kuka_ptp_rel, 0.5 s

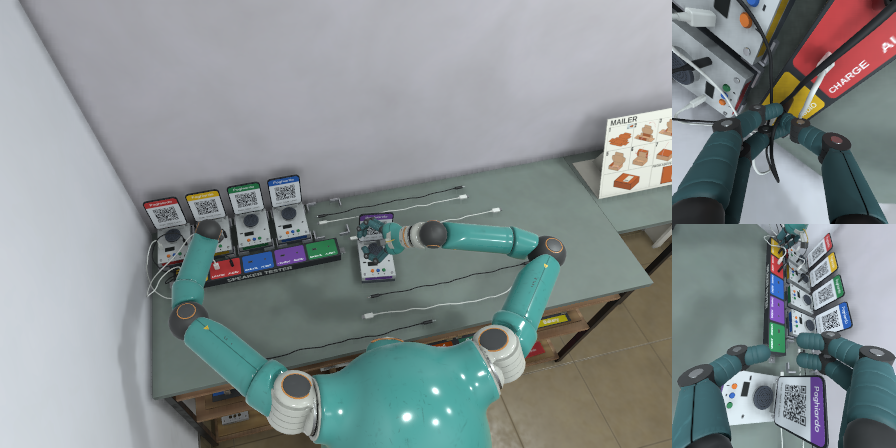R joints 85 71 -55 126 -108 42 -115, 496 -31 245, 45 70 -55, 76 2 64, 25, tips 0 -22 129, 12 20 130, -12 20 130. L joints 89 66 -74 63 -110 81 -126, 630 480 81, 14 37 -92, -81 -50 -32, 0, tips 0 3 144, 12 -9 147, -12 -1 145. Torso joints 439. Base. Camera -250 200 1388, 58 -12 -80, -22 -97 -1

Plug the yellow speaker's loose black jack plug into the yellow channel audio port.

R: PTP_REL {A1 0.08, A2 -0.05, A3 0.00, A4 -0.05, A5 0.02, A6 0.06, A7 0.00}
L: PTP_REL {A1 -0.83, A2 -0.20, A3 -0.16, A4 0.01, A5 -0.22, A6 -0.92, A7 0.39}
